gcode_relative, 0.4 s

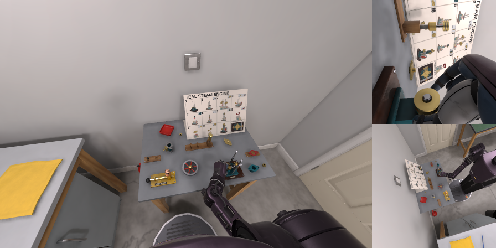R 354 -263 66, 23 -76 -61, 93 0 36, 24, tips 15 13 105, 12 62 105, 6 37 54, -8 36 48, -19 35 43. Base. Camera 127 -16 710, 66 -11 -75, -17 -99 0

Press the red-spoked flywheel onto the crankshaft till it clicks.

G91 G1 X0.3 Y5.9 Z8.4 A0.0 B0.0 C0.0 S26.3
M100 (thumb) -1.0 0.9 0.0
M100 (middle) 0.0 -0.9 5.2
M100 (ring) 0.1 -1.6 4.1
M100 (little) -0.1 -0.5 4.4
